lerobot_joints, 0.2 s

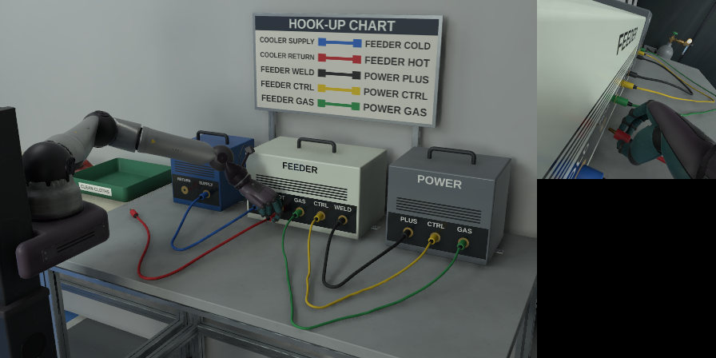R joints -27 89 -73 79 69 33 58, 667 -225 866, 37 -1 -93, -4 -100 0, 13, tips 16 32 124, 24 61 125, 6 59 125, -10 43 56, -22 42 51. Torso joints 735. Base. Camera -820 -1113 1547, 81 49 -31, 51 -86 -2
{"j1.pos": -26.5, "j2.pos": 89.2, "j3.pos": -72.8, "j4.pos": 79.4, "j5.pos": 69.1, "j6.pos": 33.1, "j7.pos": 58.4, "grip.pos": 13, "thumb_x.pos": 15.5, "thumb_y.pos": 32.4, "thumb_z.pos": 123.6, "index_x.pos": 24.1, "index_y.pos": 60.9, "index_z.pos": 125.0, "middle_x.pos": 5.6, "middle_y.pos": 59.3, "middle_z.pos": 125.3, "ring_x.pos": -10.0, "ring_y.pos": 43.1, "ring_z.pos": 55.8, "little_x.pos": -21.8, "little_y.pos": 42.1, "little_z.pos": 50.5, "t1.pos": 734.5, "forward.pos": 0.0, "left.pos": 0.0, "turn_left.pos": 0.0}

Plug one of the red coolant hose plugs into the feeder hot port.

{"j1.pos": -23.6, "j2.pos": 84.1, "j3.pos": -70.6, "j4.pos": 79.6, "j5.pos": 69.3, "j6.pos": 35.4, "j7.pos": 50.6, "grip.pos": 0, "thumb_x.pos": 17.5, "thumb_y.pos": 54.3, "thumb_z.pos": 115.2, "index_x.pos": 22.1, "index_y.pos": 49.5, "index_z.pos": 121.1, "middle_x.pos": 5.2, "middle_y.pos": 47.4, "middle_z.pos": 119.8, "ring_x.pos": -10.1, "ring_y.pos": 43.4, "ring_z.pos": 55.7, "little_x.pos": -21.4, "little_y.pos": 42.1, "little_z.pos": 50.4, "t1.pos": 734.5, "forward.pos": 0.0, "left.pos": 0.0, "turn_left.pos": 0.0}
